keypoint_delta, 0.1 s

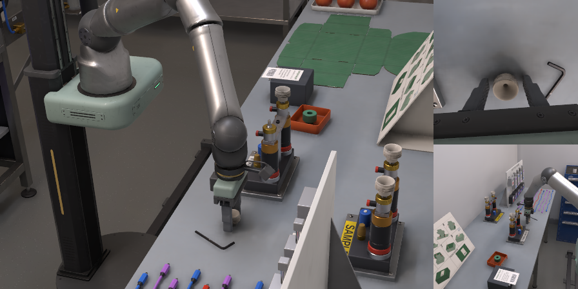R -2 983 1355, 0 100 0, -31 0 -95, 54. Base. Camera 999, -2 50 87, 100 4 0

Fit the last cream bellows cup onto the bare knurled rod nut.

R500499500490500469510500531 B500500500
